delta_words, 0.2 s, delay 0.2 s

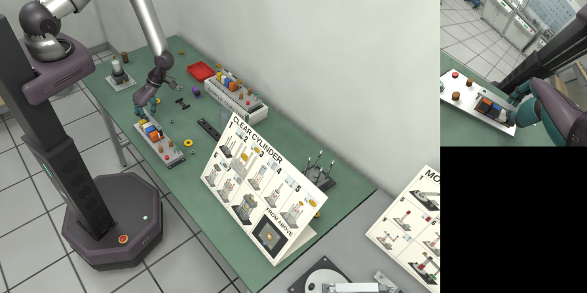R -290 892 950, 0 100 1, -80 0 -60, 11, tips 15 31 124, 24 56 126, 6 57 125, -10 42 57, -22 41 51. Base. Camera 1009, 0 75 66, 100 0 0

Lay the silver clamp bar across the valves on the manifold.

R right 1 down 5 near 5 ccw 1 close 11t502518494i498491496m500492496r500500500l501499501 B500500500
